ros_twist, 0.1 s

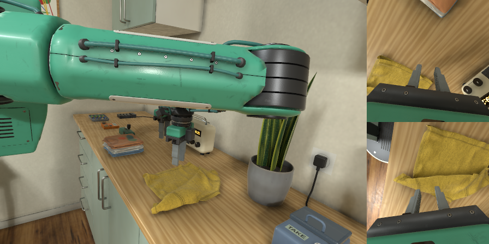R 510 -88 135, 0 0 -100, 86 52 0, 33. L 598 176 129, 0 0 -100, 89 46 -1, 30. Camera 135 -647 436, 55 80 -25, 83 -55 8

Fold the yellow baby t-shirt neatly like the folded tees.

right_twist: {linear: {x: -0.060, y: 0.099, z: -0.048}, angular: {x: 0.00, y: 0.00, z: -0.52}}
right_gripper: {position: 0.033}
left_twist: {linear: {x: 0.090, y: -0.050, z: -0.047}, angular: {x: -0.01, y: -0.02, z: -0.44}}
left_gripper: {position: 0.030}
